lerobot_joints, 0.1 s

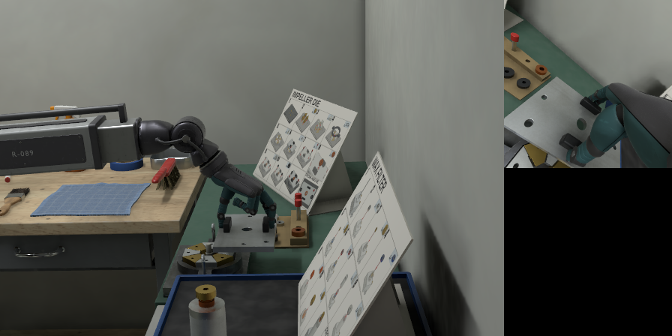R joints 34 93 57 -2 -56 3, 595 -360 1024, 0 0 -100, 80 -60 0, 93, tips 15 -6 123, 24 103 119, 6 100 123, -8 29 65, -17 31 57. Torso joints 700. Base. Camera -176 -1613 1573, 51 81 -28, 84 -54 -4
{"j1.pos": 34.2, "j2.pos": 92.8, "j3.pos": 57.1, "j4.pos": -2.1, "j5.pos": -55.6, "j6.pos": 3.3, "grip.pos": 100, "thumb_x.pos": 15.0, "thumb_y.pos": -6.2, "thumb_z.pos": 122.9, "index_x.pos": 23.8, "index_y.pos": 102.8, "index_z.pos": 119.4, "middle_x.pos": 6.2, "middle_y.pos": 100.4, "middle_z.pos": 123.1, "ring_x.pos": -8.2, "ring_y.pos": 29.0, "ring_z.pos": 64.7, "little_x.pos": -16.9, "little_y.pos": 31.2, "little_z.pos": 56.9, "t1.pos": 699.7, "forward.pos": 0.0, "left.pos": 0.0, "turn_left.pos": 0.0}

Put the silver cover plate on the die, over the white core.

{"j1.pos": 34.1, "j2.pos": 93.1, "j3.pos": 56.7, "j4.pos": -2.2, "j5.pos": -55.8, "j6.pos": 3.4, "grip.pos": 84, "thumb_x.pos": 17.2, "thumb_y.pos": 42.8, "thumb_z.pos": 117.6, "index_x.pos": 22.7, "index_y.pos": 80.6, "index_z.pos": 123.7, "middle_x.pos": 5.5, "middle_y.pos": 76.5, "middle_z.pos": 122.5, "ring_x.pos": -8.2, "ring_y.pos": 28.9, "ring_z.pos": 63.5, "little_x.pos": -16.1, "little_y.pos": 30.7, "little_z.pos": 58.2, "t1.pos": 700.0, "forward.pos": -25.9, "left.pos": 22.3, "turn_left.pos": 0.0}
